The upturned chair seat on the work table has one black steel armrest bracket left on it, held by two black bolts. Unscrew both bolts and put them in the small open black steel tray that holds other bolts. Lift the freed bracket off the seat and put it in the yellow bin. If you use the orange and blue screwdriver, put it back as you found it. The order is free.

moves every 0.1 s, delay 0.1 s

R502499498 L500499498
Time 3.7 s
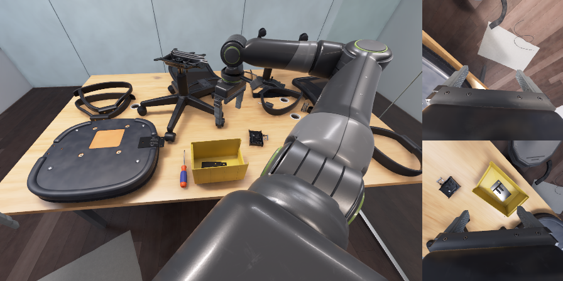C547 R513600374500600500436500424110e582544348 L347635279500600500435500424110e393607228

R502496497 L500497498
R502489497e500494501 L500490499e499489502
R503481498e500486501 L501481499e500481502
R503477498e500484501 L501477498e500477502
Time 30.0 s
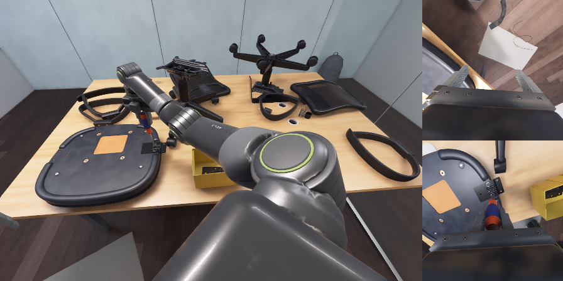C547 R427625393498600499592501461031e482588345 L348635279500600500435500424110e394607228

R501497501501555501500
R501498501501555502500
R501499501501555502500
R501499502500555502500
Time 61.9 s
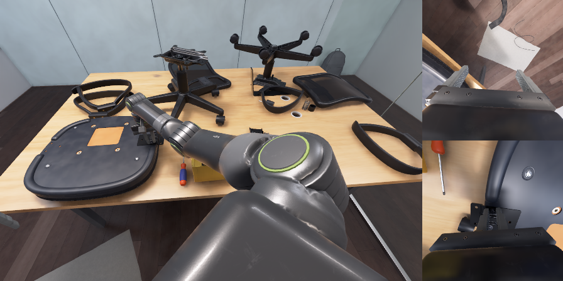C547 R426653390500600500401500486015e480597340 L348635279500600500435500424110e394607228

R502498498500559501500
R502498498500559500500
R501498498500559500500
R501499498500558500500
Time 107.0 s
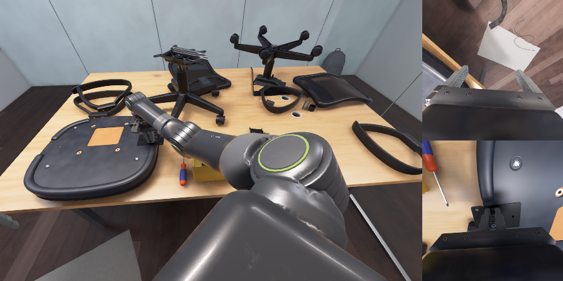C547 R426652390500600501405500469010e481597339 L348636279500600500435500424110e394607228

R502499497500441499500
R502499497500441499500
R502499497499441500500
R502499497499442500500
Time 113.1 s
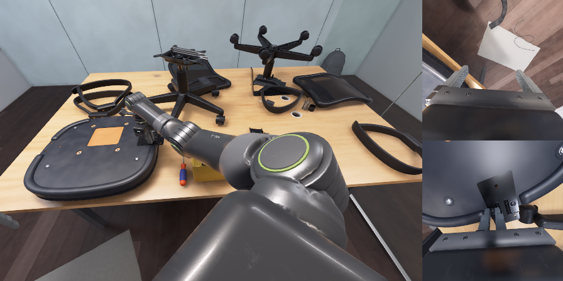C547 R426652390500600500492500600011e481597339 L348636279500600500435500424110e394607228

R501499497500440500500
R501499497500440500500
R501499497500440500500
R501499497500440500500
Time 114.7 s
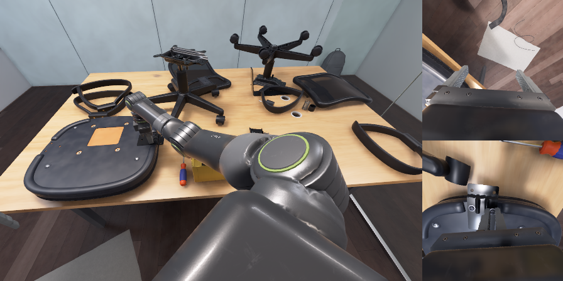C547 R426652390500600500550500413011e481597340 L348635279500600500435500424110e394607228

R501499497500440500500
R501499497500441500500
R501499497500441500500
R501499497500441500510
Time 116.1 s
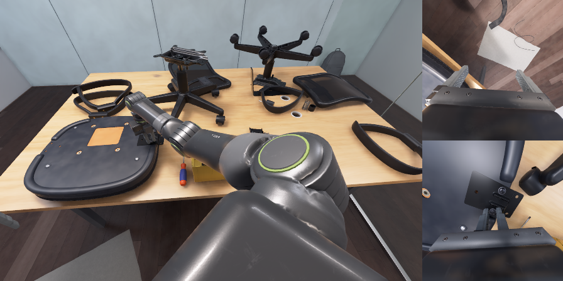C547 R426652390500600500585500553016e481597340 L348635279500600500435500424110e394607228

R501498498500550500500
R501498498500558500500
R502498498500558500500
R502498498500559500500
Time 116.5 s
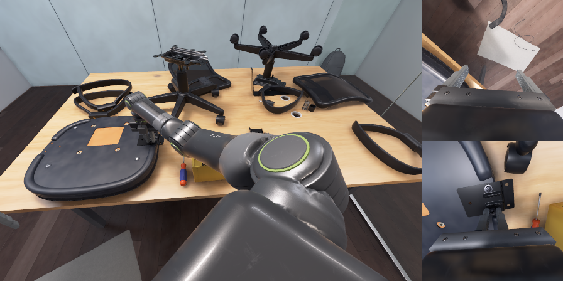C547 R426651390500600500598500480016e481597340 L348636279500600500435500424110e394607228

R502499498500559500500
R501499498501559500500
R501499498500559500500
R501499498500559500500
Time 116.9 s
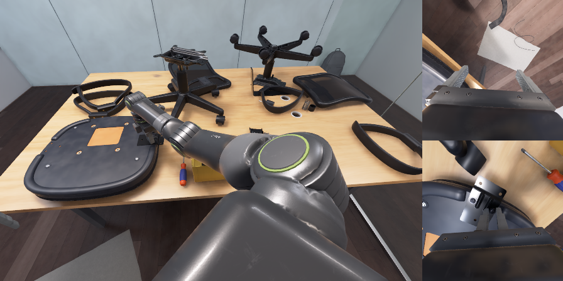C547 R426652389500600500545500411016e481597340 L348635279500600500435500424110e394607228

R502498499500559500500
R501498498500558500500
R502499498500558500500
R501499498500559500500
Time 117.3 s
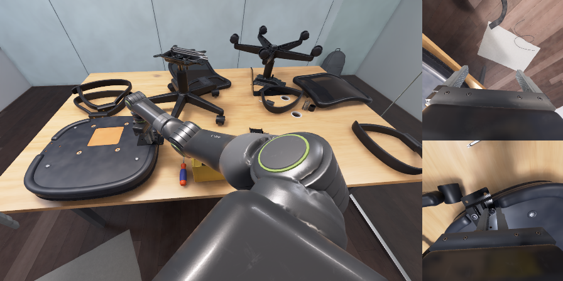C547 R426652389500600500449500414016e481597340 L348635279500600500435500424110e394607228

R501499499500559500500
R501498499500559500500
R502498498500559500500
R502498498500559500500
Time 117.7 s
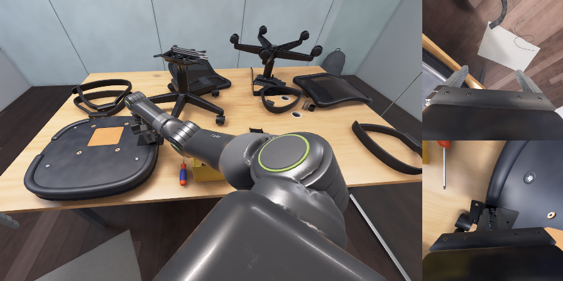C547 R426651390500600500403500476016e481597340 L348636279500600500435500424110e394607228

R502499498500559500500
R501499498500558500500
R501499498500558500500
R501498498501559501500
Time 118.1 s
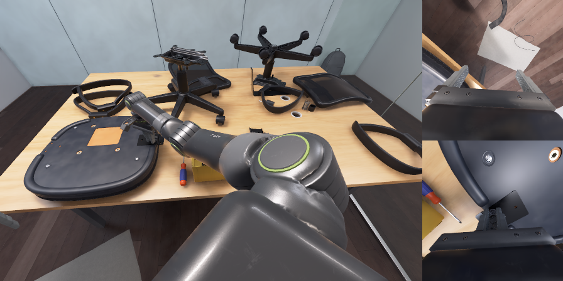C547 R426652390500600499420501560016e481597340 L348635279500600500435500424110e394607228

R502498498501559500500
R502499498500559500500
R501499499500559500500
R501500499500558500500
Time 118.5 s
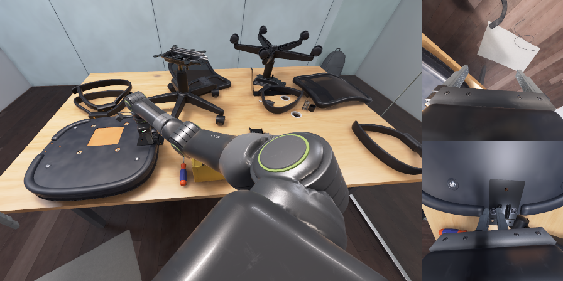C547 R426652390500600500498500600016e481597340 L348635279500600500435500424110e394607228

R501500499500554500484
R502499498500534500500
R502500498501512500500
hold
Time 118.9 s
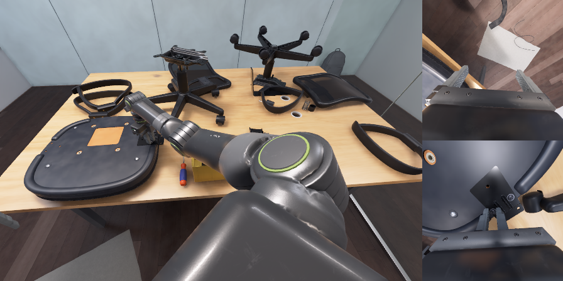C547 R426652390500600500548500588011e481597340 L348636279500600500435500424110e394607228

hold
hold
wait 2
R501500498500475500500
R501499498500450500500
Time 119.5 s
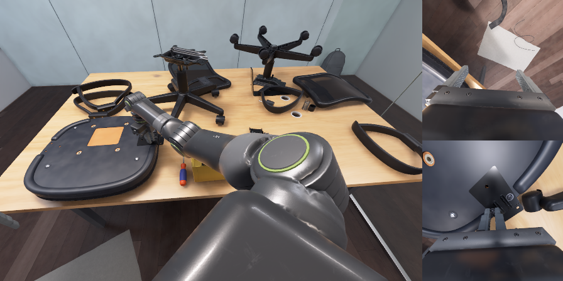C547 R426652390500600500544500590010e481597340 L348635279500600500435500424110e394607228

R501499497500441500500
R501499497500440500500
R501499497500441500500
R501499497500441500500
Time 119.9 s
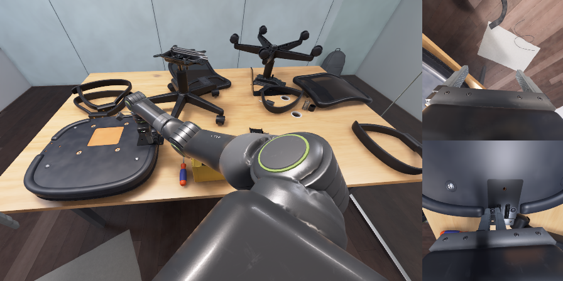C547 R426652390500600500458500591010e481597339 L348635279500600500435500424110e394607228

R501499497500442500500
R501499497500442500500
R501499497499441500500
R501499497499441500500
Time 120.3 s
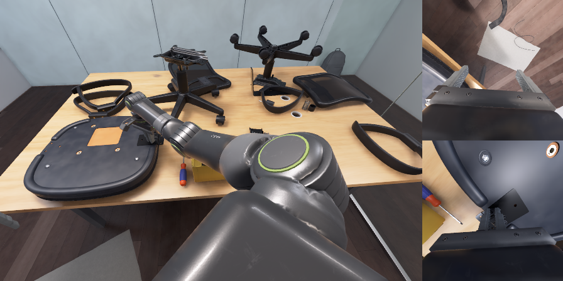C547 R426652390500600500403500525010e481597340 L348635279500600500435500424110e394607228

R501499497500441500500
R501499497500441500500
R501499497500441500500
R502499497500441500500
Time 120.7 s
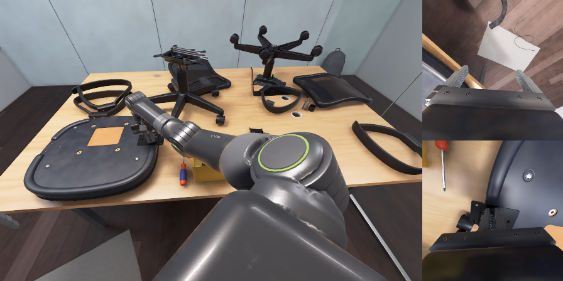C547 R426652390500600500420500440010e481597340 L348635279500600500435500424110e394607228

R502499497500441500500
R502499497500441500500
R501499497500442500500
R501499497500441499500
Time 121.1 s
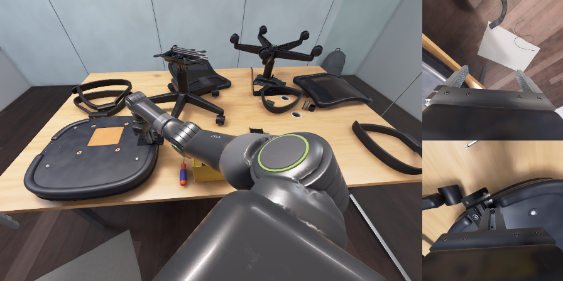C547 R426652390499600500497500400010e481597340 L348635279500600500435500424110e394607228

R501499497500441499500
R502499497500441500500
R502499497500441500500
R501499498500442500500
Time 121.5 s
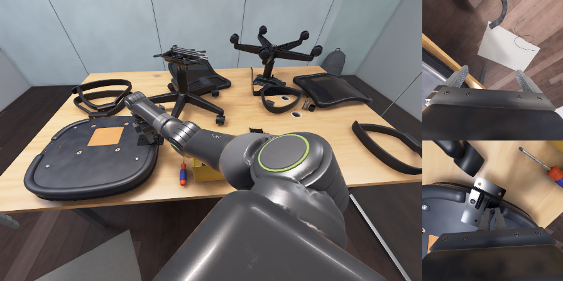C547 R426651390500600500577500436010e481597339 L348636279500600500435500424110e394607228

R501499498500442500500
R501499498500441500510
R501499498500441500505
R501499498500445500500
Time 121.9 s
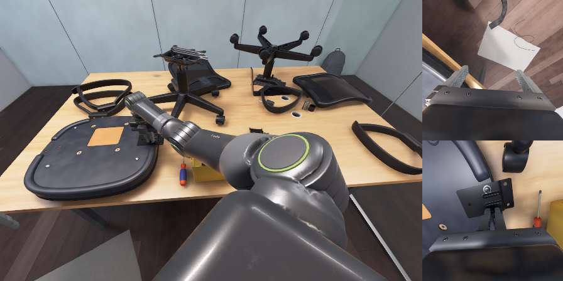C547 R426651390500600500598500519010e481597340 L348635279500600500435500424110e394607228

R501499498500466500500
R501499498500488500500
hold
R502499498
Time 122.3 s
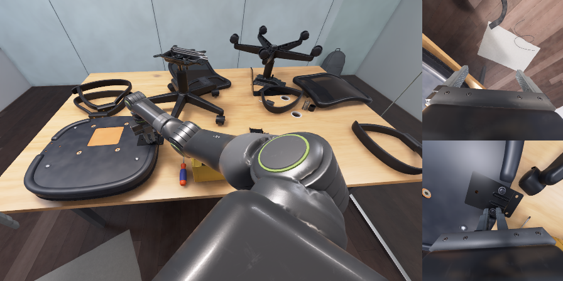C547 R426651390500600500582500558015e481597340 L348636279500600500435500424110e394607228

hold
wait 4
R502499499
hold
hold
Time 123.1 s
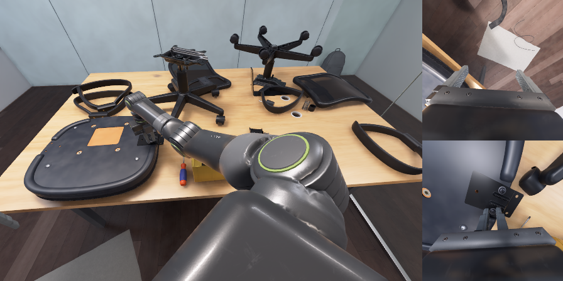C547 R426651390500600500582500557015e481597340 L348635279500600500435500424110e394607228

R502499499500525500500
R502498499500550500500
R501498499500558500500
R501498498500558500500
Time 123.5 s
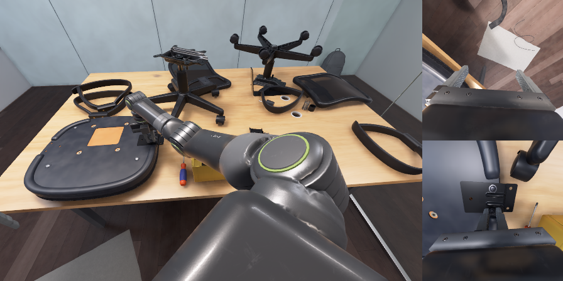C547 R427651390500600500600500502015e481597340 L348636279500600500435500424110e394607228

R501498498500559500500
R501499498500559500500
R501499498500558500500
R502499498500558500500
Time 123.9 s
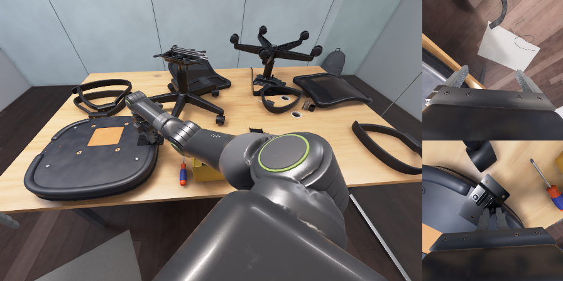C547 R426651390500600500564500423015e481597340 L348635279500600500435500424110e394607228

R502498498500559500500
R501498498500559500500
R501499498500559500500
R501499498500559500500
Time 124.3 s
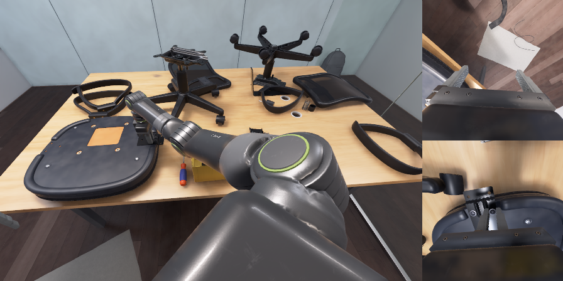C547 R427651390500600500480500402015e481597340 L348635279500600500435500424110e394607228

R502499498500559500500
R501498498500558500500
R501498499500559500500
R501498499500559500500
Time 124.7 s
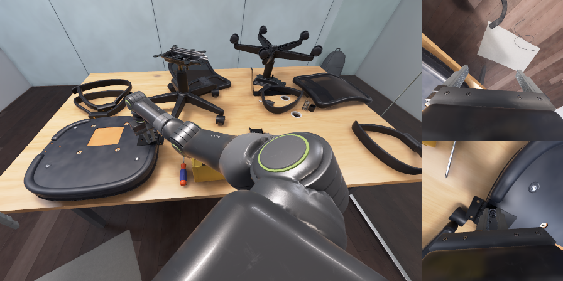C547 R426651390500600500411500454015e481597340 L348635279500600500435500424110e394607228

R502499498500559500500
R502499498500559500500
R502499498500558500500
R501498498500558500500
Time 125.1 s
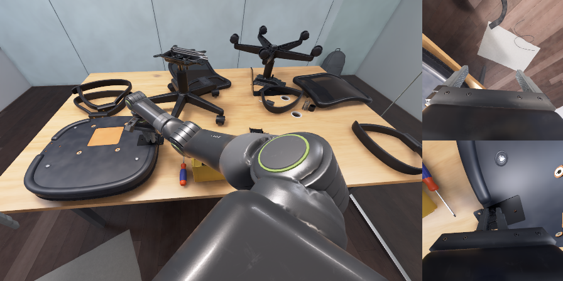C547 R427651390500600500409500541015e481597340 L348635279500600500435500424110e394607228

R501499498500559500500
R501499499500559500500
R501498499501559500500
R502498498501559500500
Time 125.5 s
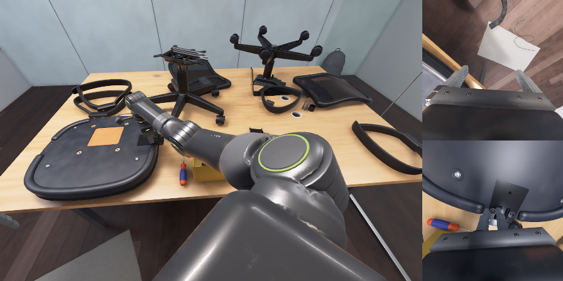C547 R426651390500600500475500597015e481597340 L348635279500600500435500424110e394607228

R502500498500559500500
R501500498500554501485
R501500499500534500500
R502500498500512500500
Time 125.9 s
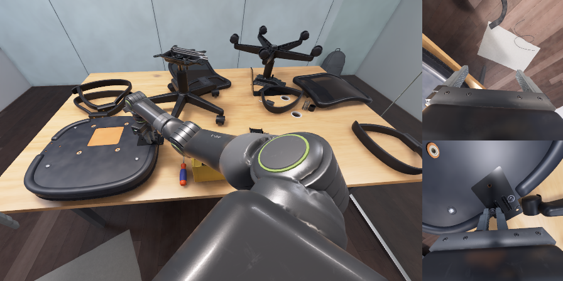C547 R426652390500600500547500588015e481597340 L348635279500600500435500424110e394607228

hold
hold
hold
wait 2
R502500498500475500500
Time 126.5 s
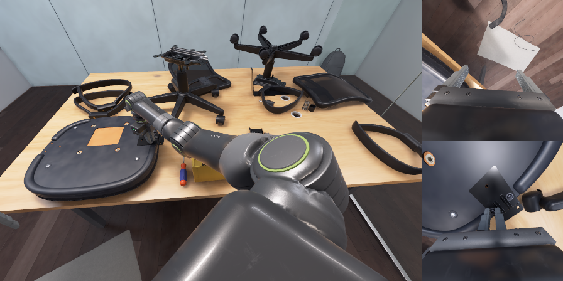C547 R426651390500600500548500588011e481597340 L348636279500600500435500424110e394607228

R502499498500450500500
R502499498500442500500
R502499498500441500500
R502499498500441500500
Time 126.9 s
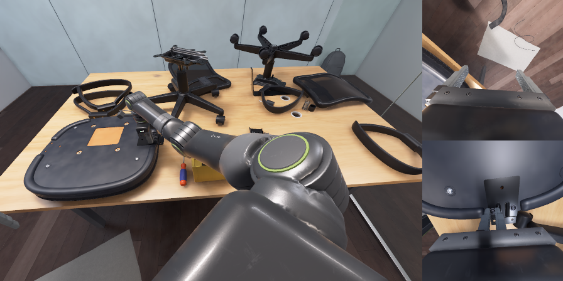C547 R427651390500600500469500595011e482597340 L348636279500600500435500424110e394607228

R502499498500441500500
R502499498500441500500
R502499498500441500500
R502499498500441500500
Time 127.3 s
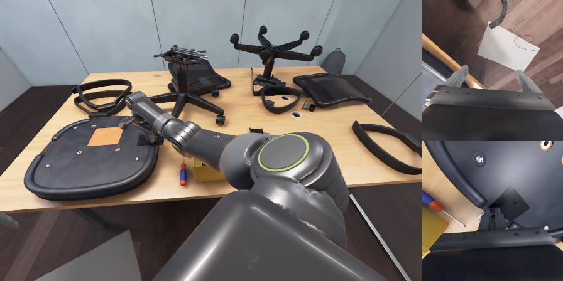C547 R427651390500600500406500535011e482597340 L348636279500600500435500424110e394607228

R502499498500441500500
R502499498500442500500
R502499498500442500500
R502499498501441500500
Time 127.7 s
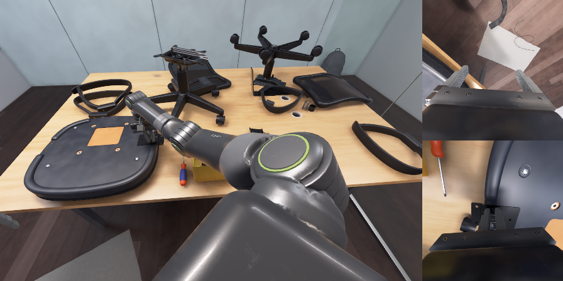C547 R427651390500600500414499449011e481597340 L348636279500600500435500424110e394607228

R502499498501441500500
R502499498500441499500
R502499498500441499500
R502499498500441500500
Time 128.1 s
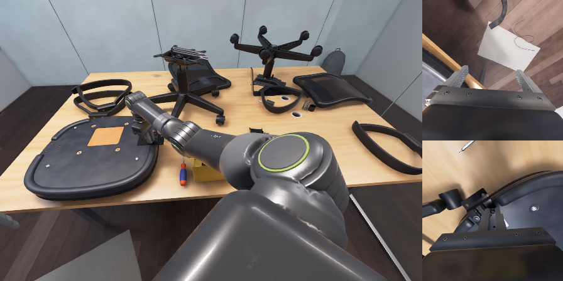C547 R426651390500600500486500401011e481597340 L348636279500600500435500424110e394607228

R502499498500442500500
R502499498500442500500
R502499498500441500500
R502499498501441500500
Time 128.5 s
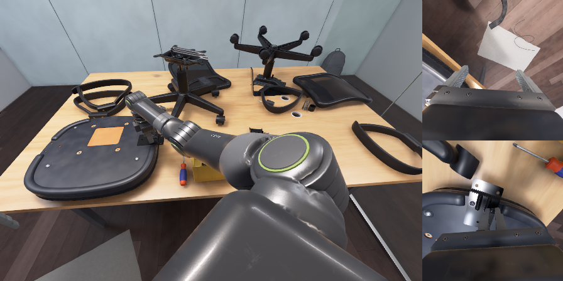C547 R426651390500600499569500427011e481597340 L348636279500600500435500424110e394607228

R502499498501441500500
R502499498500441500500
R502499498500441500510
R502499498500441500505
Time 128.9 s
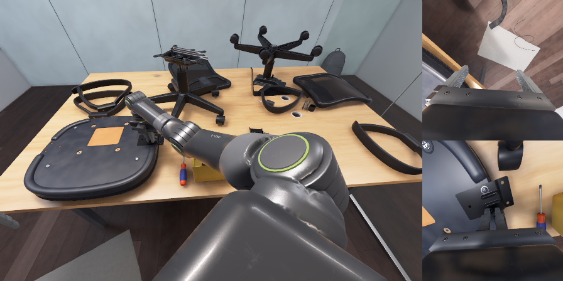C547 R426651390500600500600500508011e481597340 L348635279500600500435500424110e394607228

R502499498500446500500
R502499498500467500500
R502499499500488500500
hold
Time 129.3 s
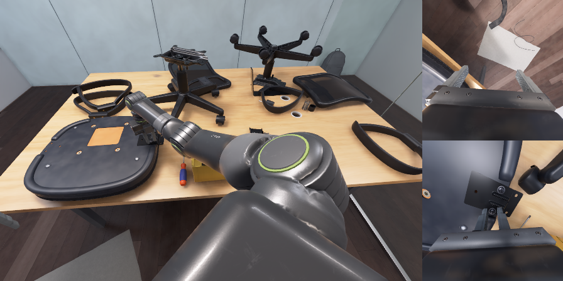C547 R427651390500600500582500557017e481597340 L348635279500600500435500424110e394607228

hold
hold
hold
R502498498500525500500
R502498498500550500500
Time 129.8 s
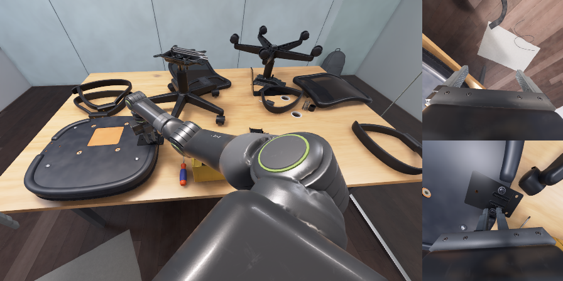C547 R427651390500600500590500544016e481597340 L348635279500600500435500424110e394607228

R501498498500558500500
R501498499500559500500
R501498498500559500500
R501499498500559500500
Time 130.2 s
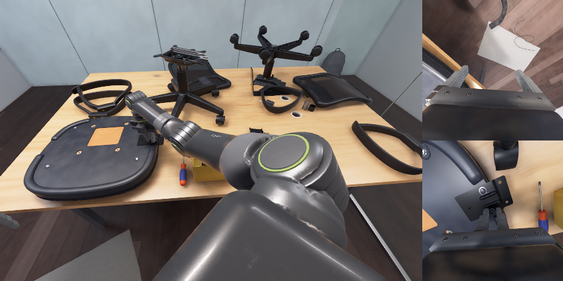C547 R427651390500600500591500458016e481597340 L348635279500600500435500424110e394607228

R501499498500558500500
R501499498500558500500
R501498498500559500500
R501499498500559500500
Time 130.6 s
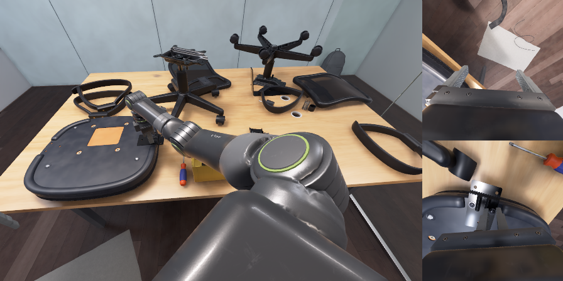C547 R427651390500600500524500403016e481597340 L348635279500600500435500424110e394607228

R502499498500559500500
R502499498500559500500
R501498499500559500500
R501499499500558500500
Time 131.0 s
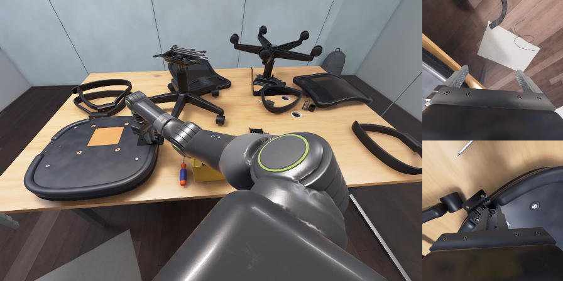C547 R426651390500600500431500428016e481597340 L348635279500600500435500424110e394607228

R501499498500558500500
R502498498500559500500
R502498498500559500500
R502499499500559500500
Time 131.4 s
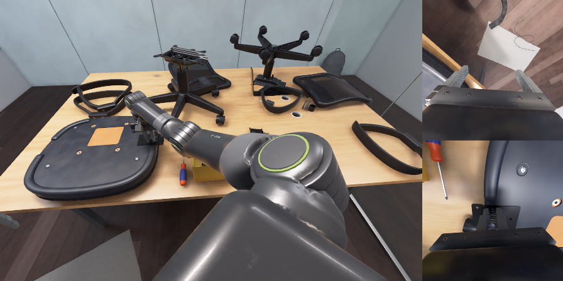C547 R427651390500600500400500498016e481597340 L348635279500600500435500424110e394607228

R501499499500559501500
R501498498500558501500
R501498498500559500500
R501499498500559500500
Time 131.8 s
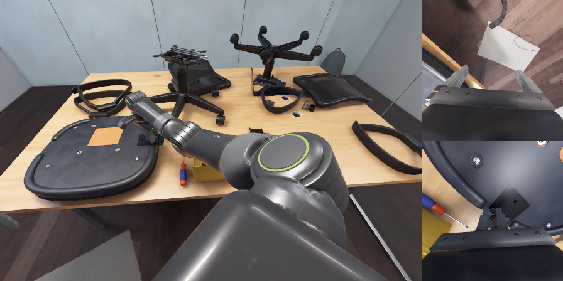C547 R427651390500600500436500577016e481597340 L348635279500600500435500424110e394607228

R501499498500559500500
R502499498500559500500
R501499499500558500500
R501500499500554500484
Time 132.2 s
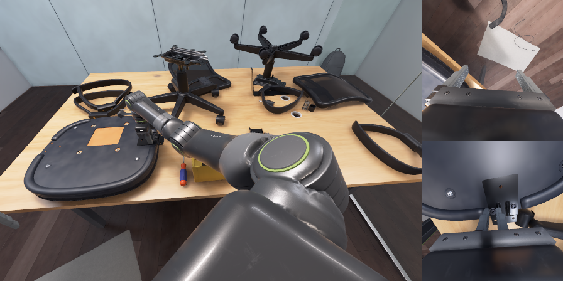C547 R426651390500600500519500598016e481597340 L348635279500600500435500424110e394607228

R502500498501534500500
R502499498501512500500
R502499498500502500500
hold
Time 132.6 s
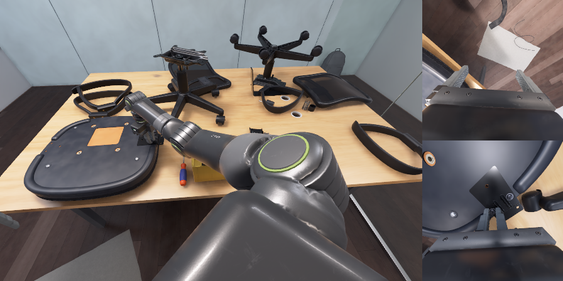C547 R426651390500600500548500588010e481597340 L348635279500600500435500424110e394607228

hold
hold
hold
R502499498500475500500
R502499498500450500500
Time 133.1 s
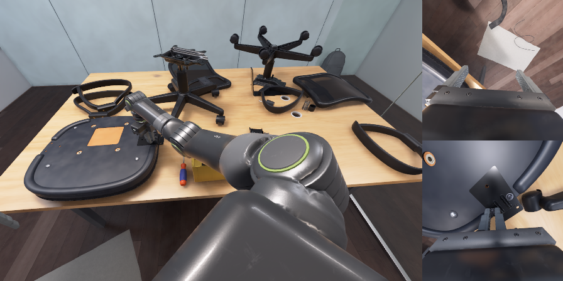C547 R427651390500600500534500594010e481597340 L348636279500600500435500424110e394607228

R502499498500442500500
R502499498500442500500
R502499498500441500500
R502499498500441499500
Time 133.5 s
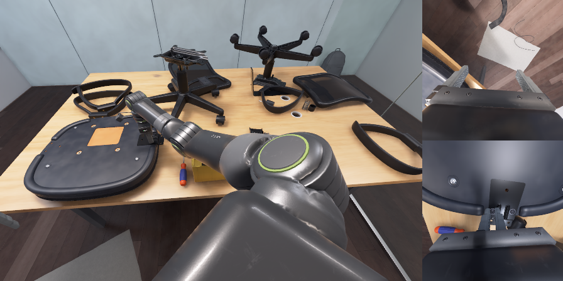C547 R427651390499600500448500586010e482598340 L348636279500600500435500424110e394607228

R502499498500441499500
R502499498500442500500
R502499498500442500500
R502499498500441500500
